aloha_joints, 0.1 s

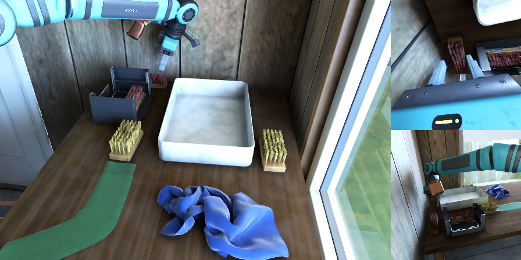R joints -1 18 82 19 89 -141, 807 82 103, -16 32 -93, -65 -74 -14, 49. Base. Camera 264 -859 587, 48 65 -59, 81 -58 3
[-0.014, 0.322, 1.427, 0.326, 1.558, -2.464, 0.45, 0.000, 0.000, 0.000]

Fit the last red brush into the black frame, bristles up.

[-0.024, 0.314, 1.465, 0.327, 1.526, -2.462, 0.45, 0.000, 0.000, 0.000]
